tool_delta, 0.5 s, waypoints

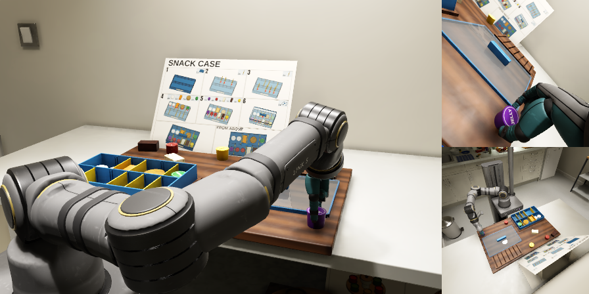R 169 355 703, 0 100 0, 36 0 93, 23, tips 13 15 105, 13 64 106, 5 37 62. Base. Camera 406, -1 31 95, 100 2 0

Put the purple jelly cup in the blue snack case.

R500500505500500500481t500507499i500490498m501500500
